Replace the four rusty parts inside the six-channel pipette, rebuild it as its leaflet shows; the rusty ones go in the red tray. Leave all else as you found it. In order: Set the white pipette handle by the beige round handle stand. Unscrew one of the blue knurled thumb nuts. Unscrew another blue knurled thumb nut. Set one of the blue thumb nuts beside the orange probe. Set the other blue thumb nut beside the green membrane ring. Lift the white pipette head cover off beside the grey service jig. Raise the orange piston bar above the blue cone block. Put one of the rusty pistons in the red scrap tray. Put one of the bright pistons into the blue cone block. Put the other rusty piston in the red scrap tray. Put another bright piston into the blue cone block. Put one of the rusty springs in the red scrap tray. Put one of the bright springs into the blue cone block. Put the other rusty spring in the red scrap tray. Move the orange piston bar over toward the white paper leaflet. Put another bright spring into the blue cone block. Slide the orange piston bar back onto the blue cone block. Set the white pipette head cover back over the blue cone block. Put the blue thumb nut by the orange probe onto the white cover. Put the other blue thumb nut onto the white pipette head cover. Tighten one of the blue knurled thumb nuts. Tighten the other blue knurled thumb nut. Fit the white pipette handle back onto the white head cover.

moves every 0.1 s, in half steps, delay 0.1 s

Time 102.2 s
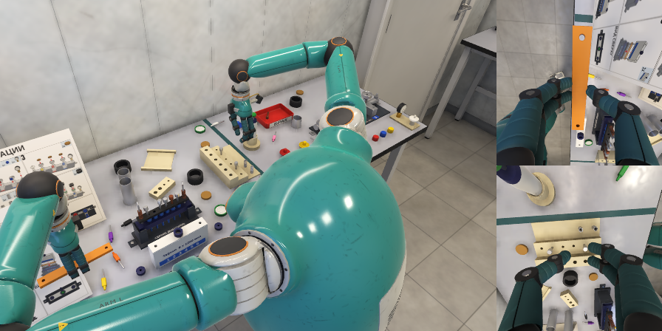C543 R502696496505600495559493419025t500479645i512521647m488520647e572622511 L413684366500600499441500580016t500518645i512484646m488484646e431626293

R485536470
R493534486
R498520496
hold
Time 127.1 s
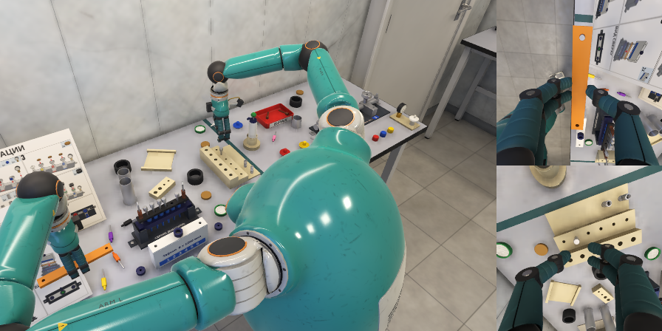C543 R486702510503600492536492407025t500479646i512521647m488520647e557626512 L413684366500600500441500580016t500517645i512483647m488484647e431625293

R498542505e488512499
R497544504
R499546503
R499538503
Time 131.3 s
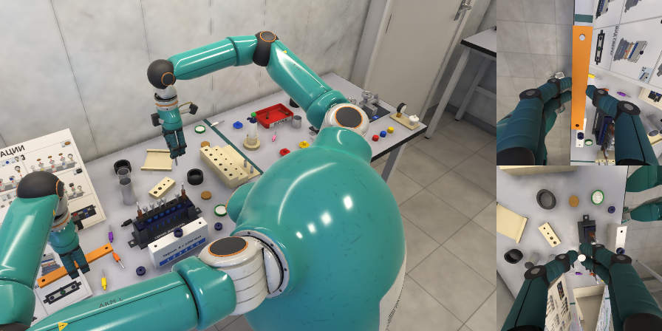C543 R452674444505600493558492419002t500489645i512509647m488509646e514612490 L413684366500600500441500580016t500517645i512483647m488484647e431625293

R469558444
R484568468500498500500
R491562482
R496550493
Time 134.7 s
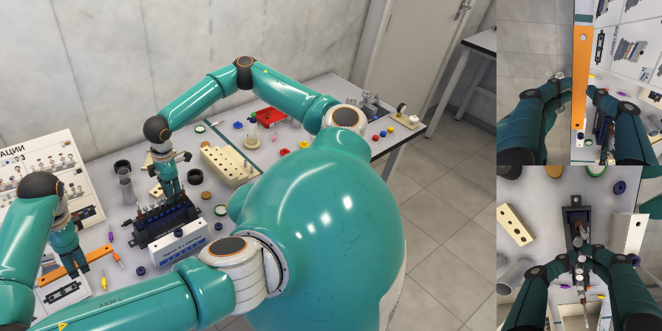C543 R453702434505600494560493421003t500489645i512509647m488510647e505627485 L413684366500600500441500580016t500518645i512484646m488484646e431625293

R501498502t500497500i500503500m500503500
R500486500t500496500i500504500m500504500
R500470500t500492500i500510500m500508500
R500456500t500492500i500509500m500508500
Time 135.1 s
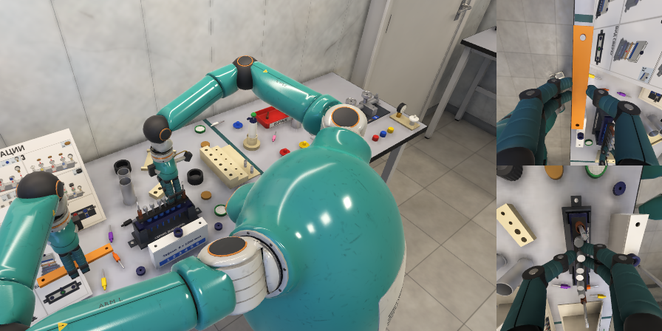C543 R453700434505600494560493420009t500486645i512512647m488513647e506625485 L412684366500600500441500580016t500518645i512484646m488484646e431625293

R500446500500502500500e505464497
R498434496503508501500
R492426493503518501500
R469438473503532501500m500501500
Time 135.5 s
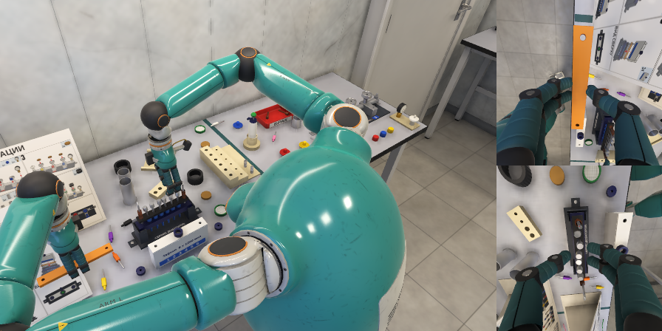C543 R452687433504600496557494418024t500479645i512520647m488520647e506617484 L413684366500600500441500580016t500518645i512484646m488484646e431625293

R446454455505544502500
R437472446505544502500e452478428
R438484448506540504500
R450502458504532503500
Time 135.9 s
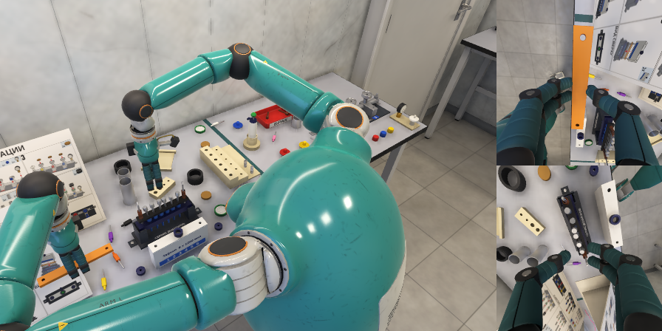C543 R441678424502600498529498404024t500479645i512520647m488520647e497612470 L412684366500600500441500580016t500518645i512484646m488484646e431625293

R462516470502522504500
R479528484
R489528492501502502500
R496518497
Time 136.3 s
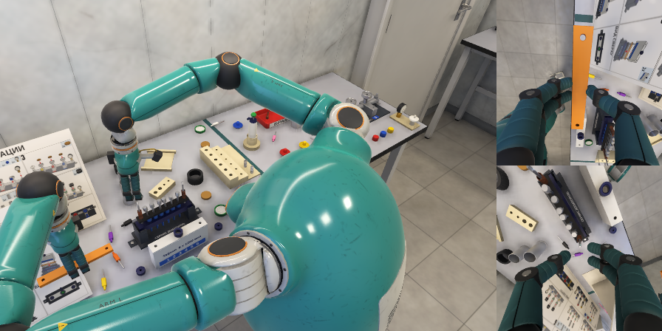C543 R434683418500600500516500401024t500479645i512520647m488520647e493616463 L413684366500600500441500580016t500518645i512484646m488484646e431625293

hold
hold
hold
hold
R499512503t500501500i500499500m500499500
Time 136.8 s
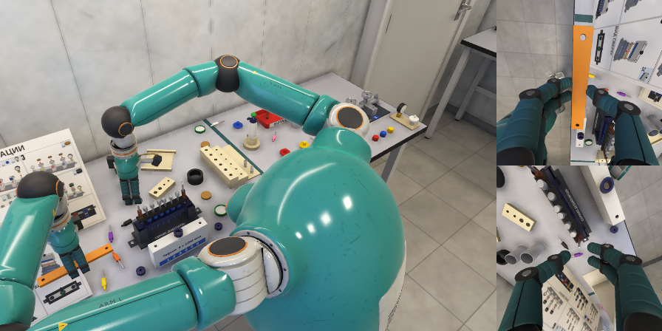C543 R434684418500600500516500401024t500479645i512520647m488520647e493616463 L413684366500600500441500580016t500518645i512484646m488484646e431625293

R499526507
R499538507
R498542505500502500500e498518501
R499544503e496518497
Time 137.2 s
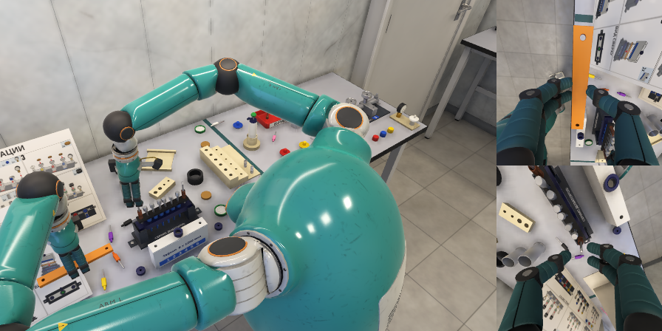C543 R433690419500600500516500401023t500479645i512519647m488520647e493620464 L413684366500600500441500580016t500518645i512484646m488484646e431625293

R500544500e496522500
R500544500e496524500
R500534500e497518499
R500524500
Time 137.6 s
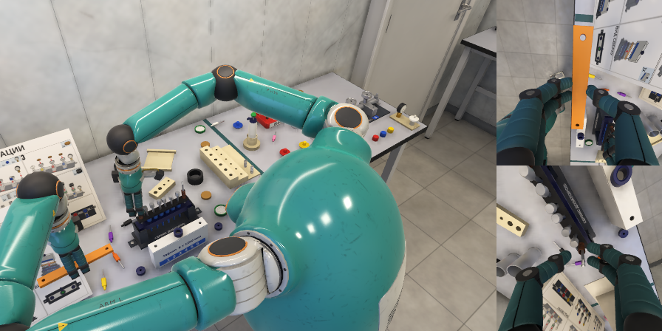C543 R433699420500600500515500401023t500479645i512519647m488519647e492624464 L413684366500600500441500580016t500518645i512484646m488484646e431625293

R500520500
R500512500
hold
hold
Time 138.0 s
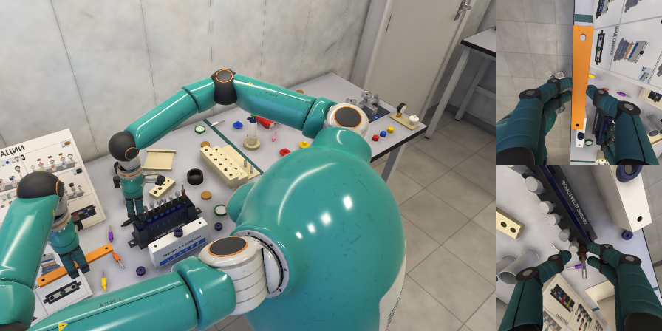C543 R433703420500600500515500401023t500479645i512519647m488519647e492626464 L413684366500600500441500580016t500518645i512484646m488484646e431625293

hold
Rt500505500i500495500m500495500
hold
Rt500505500i500494500m500495500
Rt500505500i500494500m500495500
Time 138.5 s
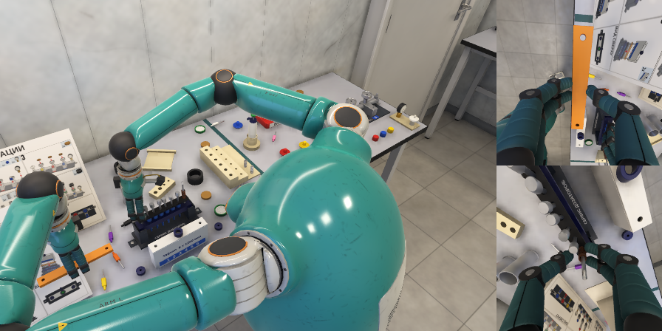C543 R433702420500600500515500401013t500484645i512515647m488515647e492626464 L413684366500600500441500580016t500518645i512484646m488484646e431625293

Rt500505500i500494500m500495500
Rt500505500i500494500m500495500
Rt500505500i500494500m500495500
Rt500505500i500499499m500497499
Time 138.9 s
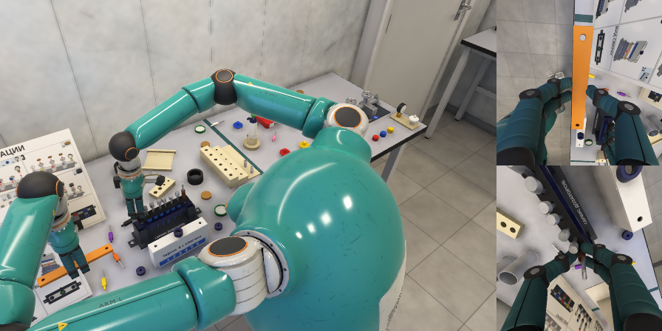C543 R433702419500600500515500401002t500490646i512508647m488510647e492626464 L413684366500600500441500580016t500518645i512484646m488484646e431625293

Rt500501499i500498499
Rt500501499i500497499
Ri500496499
Rt500502499
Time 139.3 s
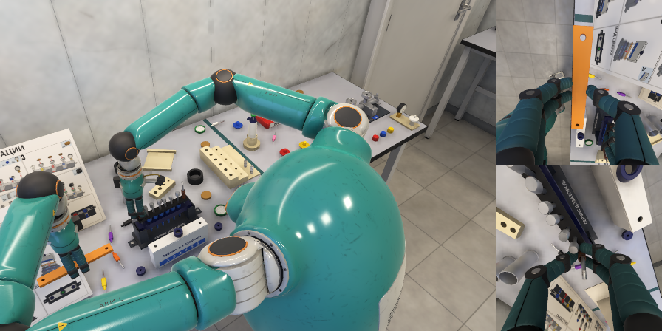C543 R433702420500600500515500401002t500490645i512508647m488510646e492626464 L413684366500600500441500580016t500518645i512484646m488484646e431625293

hold
R500490500
R500474500
R500454500
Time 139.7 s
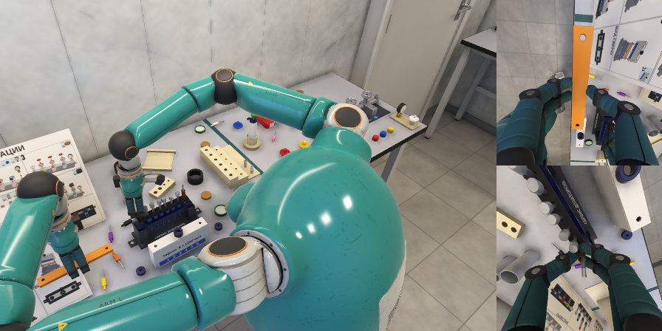C543 R433700420500600500515500401001t500490645i512508647m488509646e492625464 L413684366500600500441500580016t500518645i512484646m488484646e431625293

R500438500
R502422504e508454503
R506412508e513446504
R521422528
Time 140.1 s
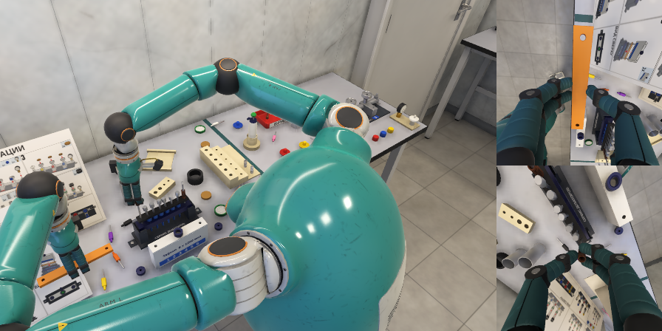C543 R434684420500600500515500401001t500490645i512508647m488509646e494615465 L412684366500600500441500580016t500518645i512484646m488484646e431625293

R540454563502500499500
R554484585504500500500
R557496592504500500500e559484578
R559502591504500500500e565486572
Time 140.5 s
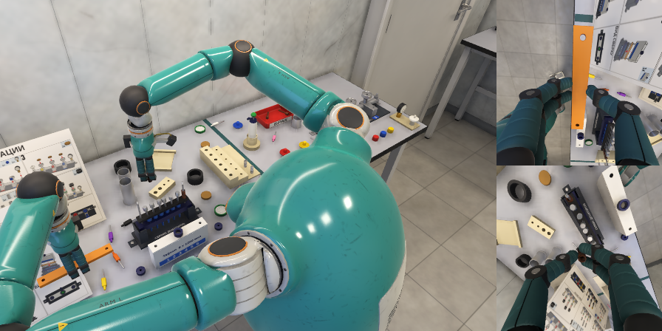C543 R444677437499600503515503401001t500490645i512508647m488509646e505610480 L413684366500600500441500580016t500518645i512484646m488484646e431625293

R561504590504502500500e568492569
R559502591504502500500e572494562
R560506593506500499500e572498558
R559502591506500499500e574494550
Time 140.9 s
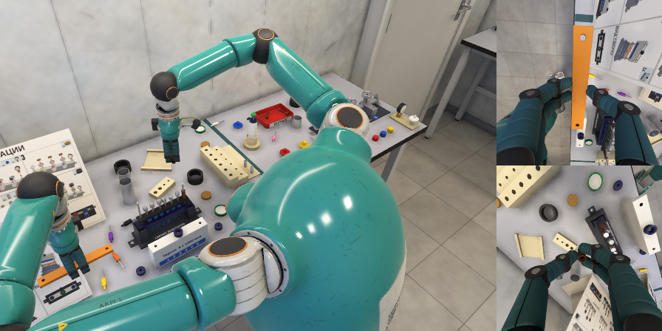C543 R459678460498600507514507401001t500490645i512508647m488509646e521608494 L412684366500600500441500580016t500518645i512484646m488484646e431625293

R559506591506500499500e577500546
R559502591505502502500e581498540
R559504591505502502500
R558502589507500501500
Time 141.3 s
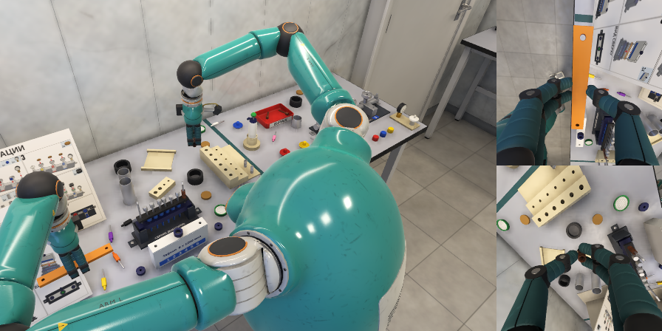C543 R472679480497599511513511402001t500490645i512508647m488509646e539608504 L413684366500600500441500580016t500518645i512484646m488484646e431625293

R558502589506500499500
R559504591506502499500
R559504591507502501500e578500512
R559504591507500501500e578500508
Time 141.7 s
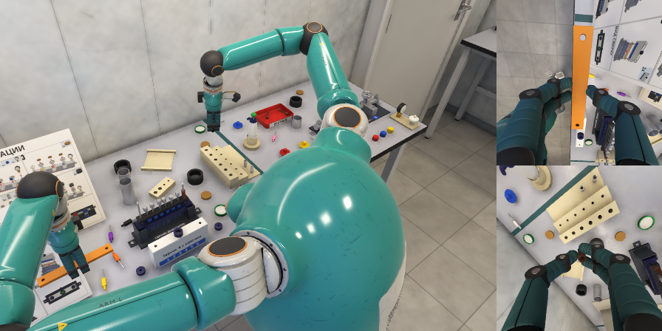C543 R484680498497599515513515402001t500490645i512508647m488509646e557610508 L413684366500600500441500580016t500518645i512484646m488484646e431625293

R559502591507500501500e573502503
R559502591507502501500
R559502591507502501500
R559504591507500501500
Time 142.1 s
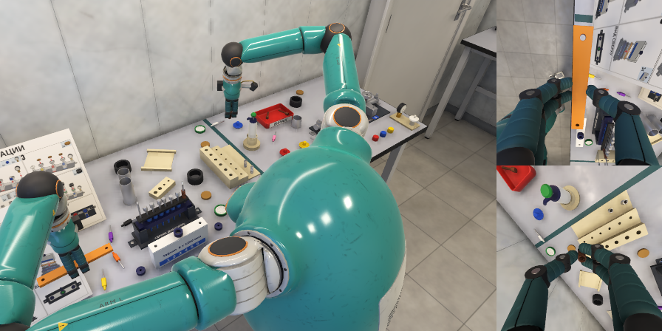C543 R498680521496598520512521403001t500490645i512508647m488509646e573611509 L413684366500600500441500580016t500518645i512484646m488484646e431625293

R559504591507500501500
R559502591505502502500
R559502591505502502500
R558506589507500501500
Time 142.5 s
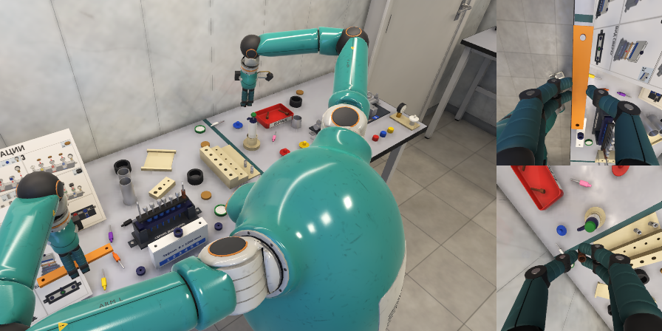C543 R511681541495597524511525404001t500490645i512508647m488509646e585612507 L413684366500600500441500580016t500518645i512484646m488484646e431625293

R558512589507500501500
R556524588
R553540583504502500500
R549552576505502502500e502510499
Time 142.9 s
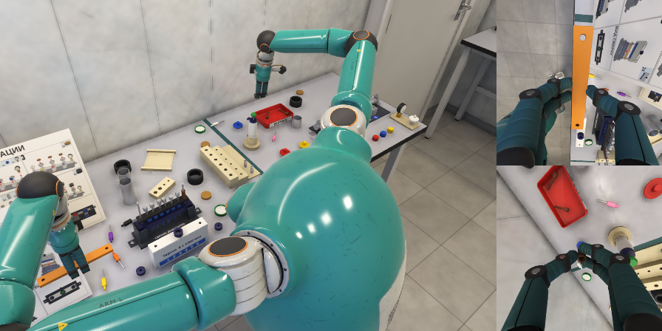C543 R524688560495596528510528405001t500490645i512508647m488509646e589614506 L413684366500600500441500580016t500518645i512484646m488484646e431625293

R546554569505500502500e497508504 Lt500484493i500511496
R538550562
R532546551503500501500
R522540536
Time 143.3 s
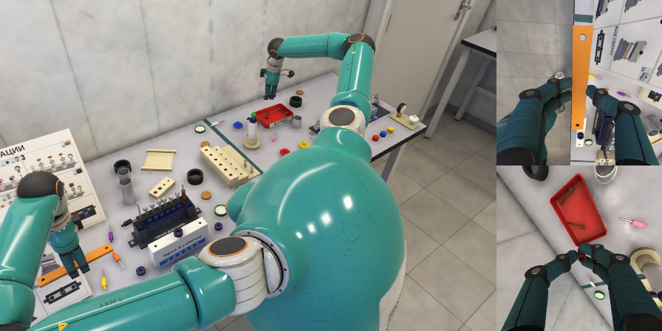C543 R531698572494595529510530405001t500490645i512508647m488509646e588617508 L413684366500600500441500580016t500517645i512484646m488484646e431625293

R512534519
R504526507502500499500
hold
hold
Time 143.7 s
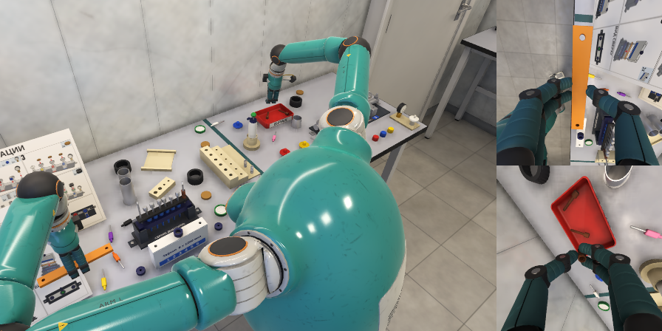C543 R532703575494595530511531405001t500490645i512508647m488509646e586619509 L413684366500600500441500580016t500517645i512484646m488484646e431625293

hold
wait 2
R508510507
R516524514
R522534521
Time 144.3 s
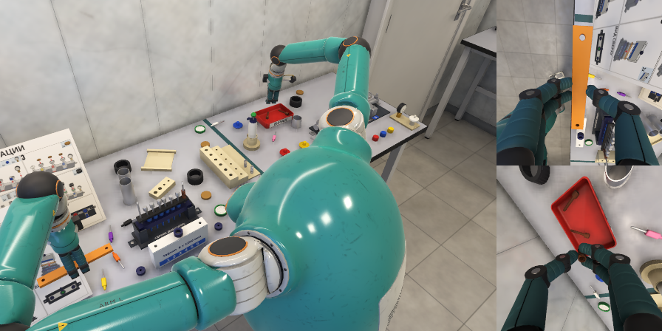C543 R534705576494595530510531405001t500490645i512508647m488509646e586620509 L412684366500600500441500580016t500517645i512484646m488484646e431625293

R525538523
R525544523
R522548521
R513548513
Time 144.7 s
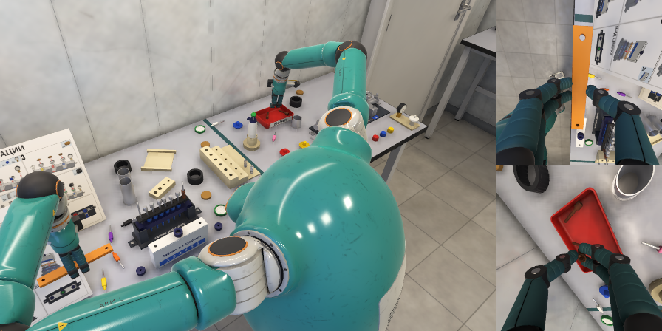C543 R539714580494595530510530405001t500490645i512508647m488509646e583625510 L413684366500600500441500580016t500517645i512484646m488484646e431625293

R504546504
R500536500
R500526500
R500514500
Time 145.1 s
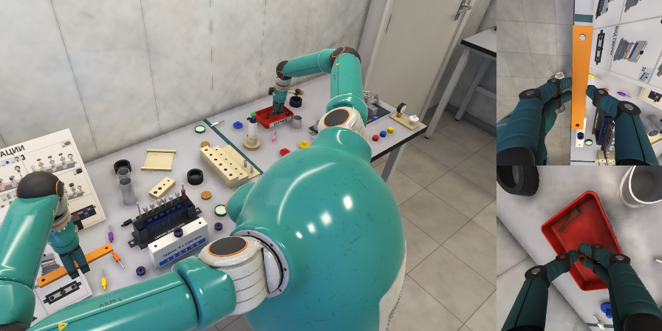C543 R540723582494595530510531405001t500490645i512508647m488509646e581629511 L413684366500600500441500580016t500517645i512484646m488484646e431625293

R500506500
hold
hold
Rt500501499i500499499
Rt500497500i500504500m500503500
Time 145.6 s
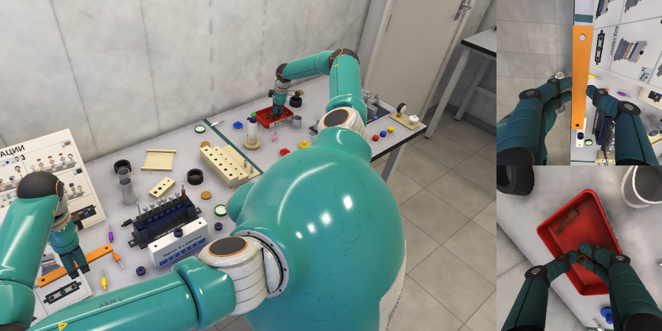C543 R540724582494595530510531405001t500490645i512508647m488509646e581630511 L413684366500600500441500580016t500517645i512484646m488484646e431625293

Rt500492500i500509500m500507500
Rt500492500i500510500m500508500
Rm500507500
Rm500504500
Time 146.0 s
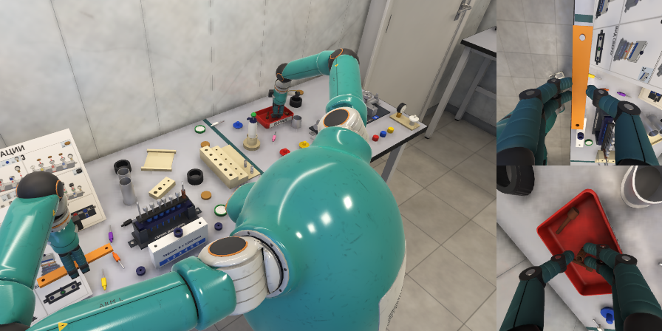C543 R540724582494595530510531405018t500482645i512517647m488517646e581630511 L413684366500600500441500580016t500517645i512484646m488484646e431625293

hold
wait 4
R500498500
hold
hold
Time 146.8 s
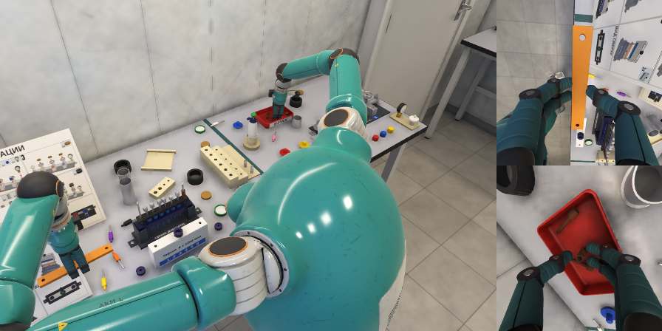C543 R540724582494595530510531405020t500481645i512518647m488518646e581630511 L413684366500600500441500580016t500517645i512484646m488484646e431625293

hold
R499486498t500498500i500501500m500501500e501484497
R498468496
R496454488
R495446478
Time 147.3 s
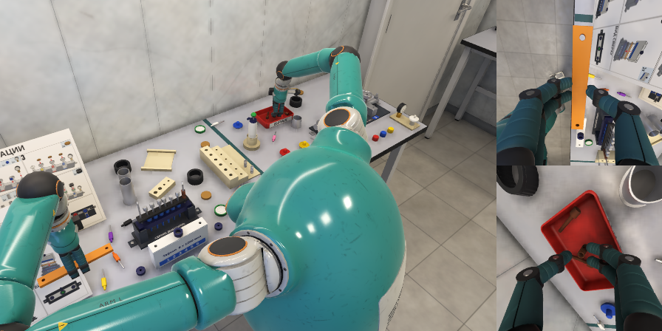C543 R540718580494595530510531405022t500480645i512519647m488519646e583625510 L412684366500600500441500580016t500517645i512484646m488484646e431625293

R489440461497500499500
R483438444495500498500
R478440430493500499500
R478442421491500500500
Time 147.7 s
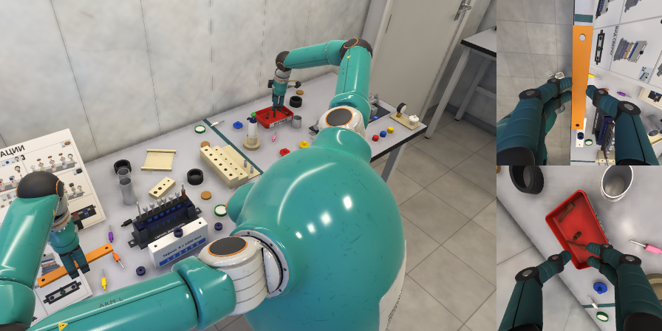C543 R537706571495596528511529405022t500480645i512519647m488519646e591618507 L413684366500600500441500580016t500517645i512484646m488484646e431625293

R477444420490500498500
R477444420490500498500
R477444418488500499500
R477446418487500497500
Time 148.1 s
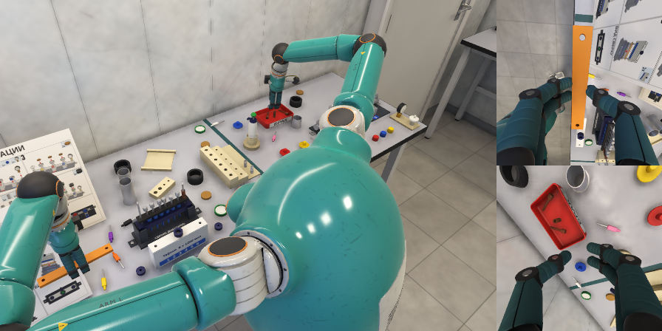C543 R532693553495597522511522403022t500480645i512519647m488519646e597614503 L413684366500600500441500580016t500517645i512484646m488484646e431625293

R475456414487500497500
R472468409487500497500
R471484407489500496500
R470500405490500498500
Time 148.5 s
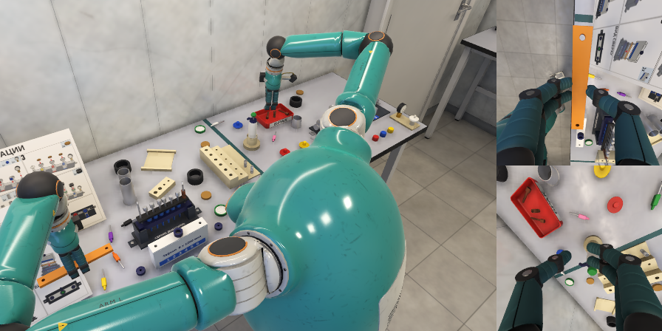C543 R527684533497599514511514402022t500480645i512519647m488519646e598612502 L413684366500600500441500580016t500517645i512484646m488484646e431625293

R471520407488500499500
R473536411488500499500
R476548416490500498500e468502512
R477554420490500498500
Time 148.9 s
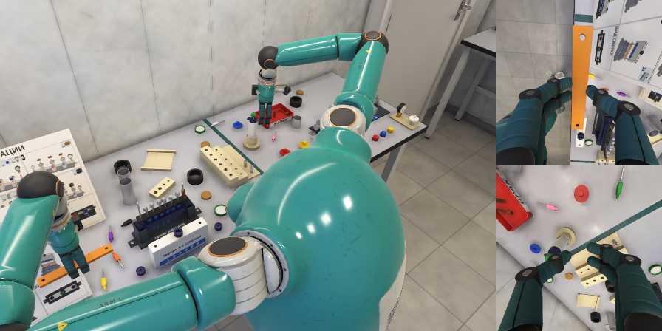C543 R521690513499600507511507401022t500480645i512519647m488519646e593613505 L413684366500600500441500580016t500517645i512484646m488484646e431625293

R476554425493500499500
R479552432493500499500
R483544444
R487540457496500500500
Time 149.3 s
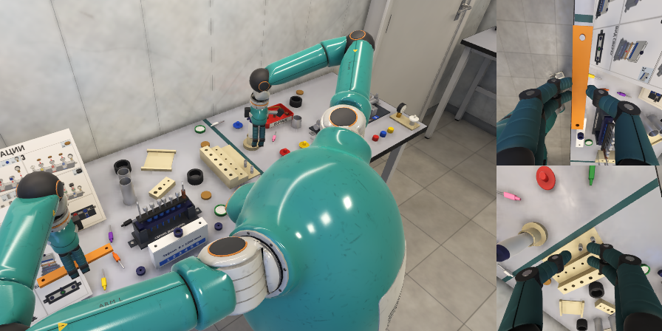C543 R516702495500600501511501401022t500480645i512519647m488519646e584615508 L413684366500600500441500580016t500517645i512484646m488484646e431625293

R493536472
R495530487
R500518496
R500506500
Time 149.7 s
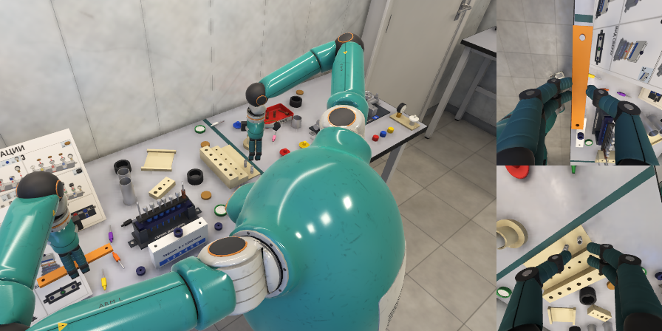C543 R515708491500600500511500401022t500480645i512519647m488519646e580618510 L413684366500600500441500580016t500517645i512484646m488484646e431625293

hold
hold
hold
R499514503
R500530504
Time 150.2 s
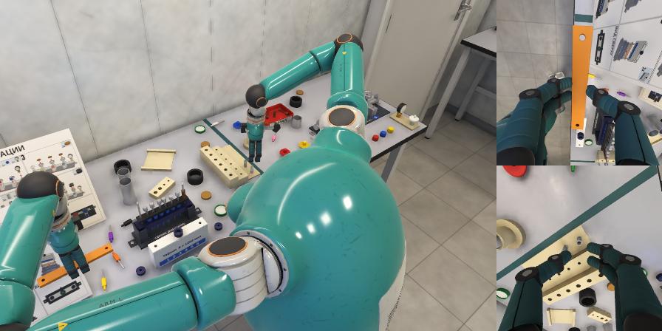C543 R515709491500600500511500401022t500480645i512519647m488519646e580618510 L413684366500600500441500580016t500517645i512484646m488484646e431625293

R501540506
R498544505
R499544503
R501538502
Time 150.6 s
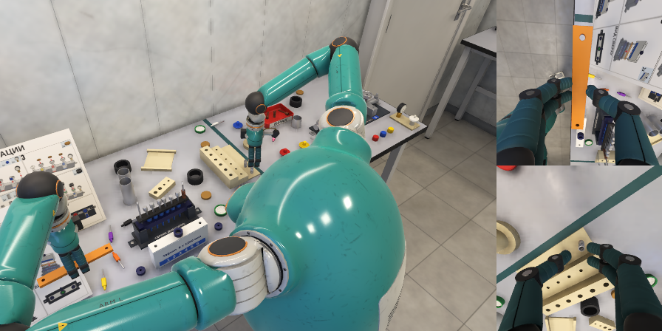C543 R514719493500600500511500401022t500480645i512519647m488519646e577622511 L413684366500600500441500580016t500517645i512484646m488484646e431625293

R500530500e486508503
R500522500
R500510500
hold
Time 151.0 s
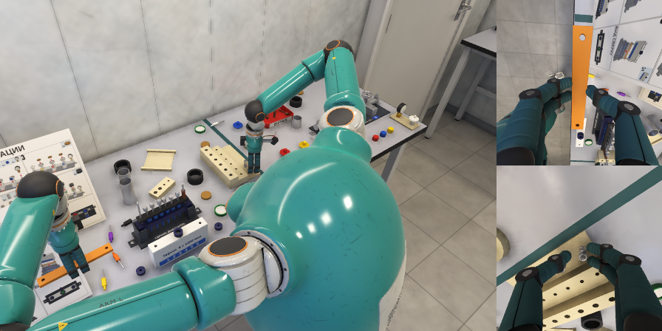C543 R515724492500600500511500401022t500480645i512519647m488519646e574624511 L412684366500600500441500580016t500517645i512484646m488484646e431625293

hold
hold
Rt500504500i500495500m500495500
hold
Rt500504500i500494500
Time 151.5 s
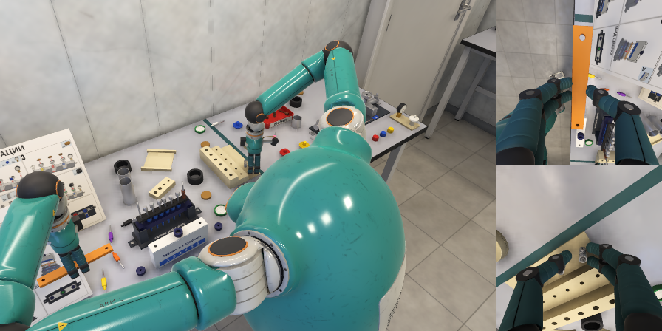C543 R515724492500600500511500401015t500483645i512515647m488516646e575624511 L413684366500600500441500580016t500517645i512484646m488484646e431625293

Rt500504500i500494499m500495500
Rt500504500i500494499m500495500
Rt500504500i500495500m500495500
Rt500504500i500496500m500495500
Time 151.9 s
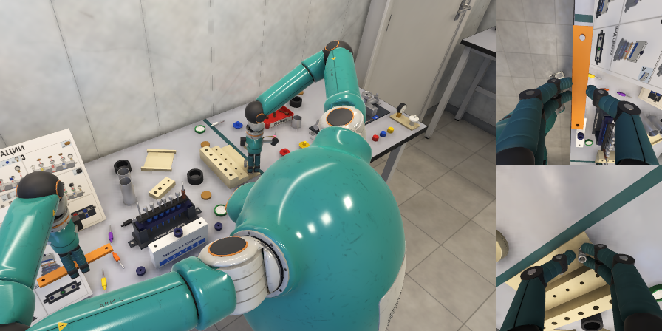C543 R515724492500600500511500401006t500487645i512510646m488511647e575624511 L413684366500600500441500580016t500517645i512484646m488484646e431625293

Rt500504500i500496500m500495500
Rt500504501i500501500m500500499
Rt500500499i500499500m500499500
Rt500501499i500498499m500498499
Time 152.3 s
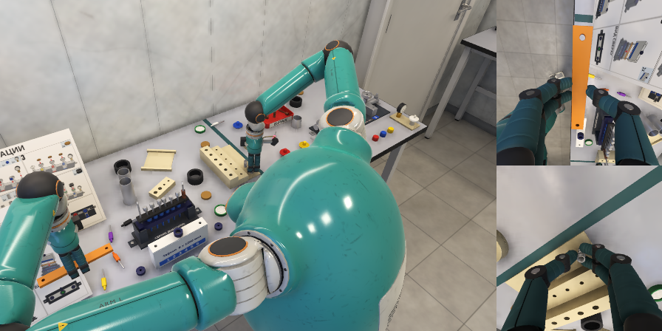C543 R515724492500600500511500401003t500490646i512509647m488510647e575624511 L413684366500600500441500580016t500517645i512484646m488484646e431625293

Rt500501499i500496499m500496499
hold
Rm500498499
Rt500502499m500499500
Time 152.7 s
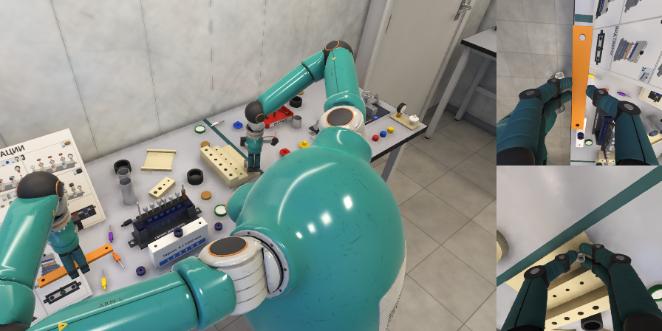C543 R515724492500600500511500401001t500489645i512508647m488508646e575624511 L413684366500600500441500580016t500517645i512484646m488484646e431625293

hold
hold
R498484501
R497466499
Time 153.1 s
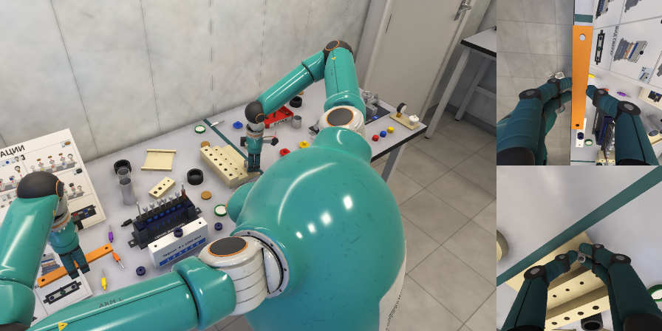C543 R515723493500600500511500401001t500489645i512508647m488508647e575623511 L413684366500600500441500580016t500517645i512484646m488484646e431625293

R492448493
R487438487
R471432474
R455432460
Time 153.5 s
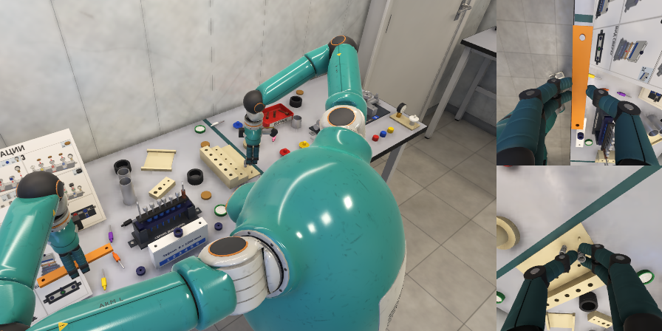C543 R511710490500600500511500401001t500489645i512508647m488508647e576619510 L413684366500600500441500580016t500517645i512484646m488484646e431625293

R440436447500498500500
R432444440e420480497 L500500500
R428450438
R427450438
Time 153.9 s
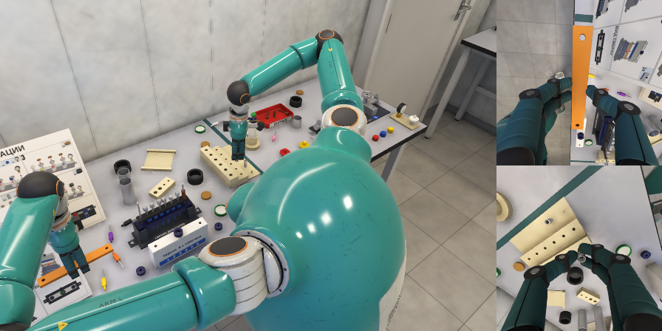C543 R497697477500600500512500401001t500489645i512508647m488508647e560615510 L413684366500600500441500580016t500517645i512484646m488484646e431625293

R426450437500498500500
R426452437
R426454437e413478470
R427454436e417476464
